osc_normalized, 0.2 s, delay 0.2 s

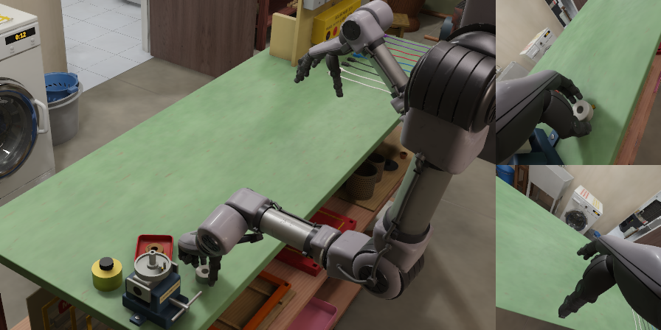R 530 -276 287, 0 0 -100, 100 0 0, 96, tips 15 -12 123, 26 105 124, 5 106 125, -16 106 122, -40 102 103. L 476 193 24, 0 0 -100, -90 44 0, 49, tips 15 -15 124, 23 -78 125, 5 -79 125, -11 -40 66, -27 -37 60. Base. Camera -201 990 987, 50 -67 -55, -78 -62 6

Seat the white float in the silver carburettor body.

[0.000, 0.000, 0.000, 0.000, 0.000, 0.000, -1.00, 0.000, 0.000, 0.000, 0.000, 0.000, 0.000, 0.000, 0.000, 0.000, 0.000, 0.000, 0.000, 0.000, 0.000, 0.000, 0.000, 0.000, 0.000, 0.000, 0.000, 0.000, 0.01, 0.000, -0.013, 0.000, 0.001, 0.010, 0.000, 0.000, 0.013, 0.000, 0.000, 0.000, 0.000, 0.000, 0.000, 0.000, 0.000, 0.000, 0.000]
